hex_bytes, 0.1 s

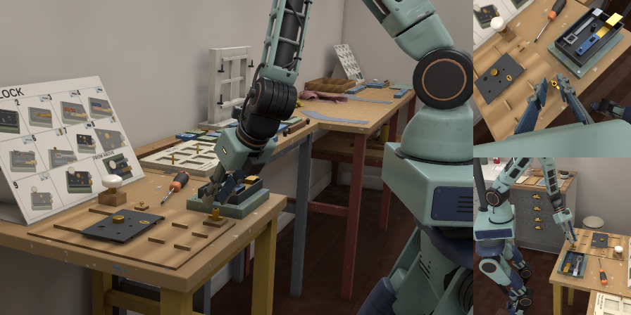R -28 365 1105, -35 81 48, 81 0 59, 26. Base. Camera 429, 1 25 97, 100 -4 0

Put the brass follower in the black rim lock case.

7E980882F8047F77F1CF2800800800
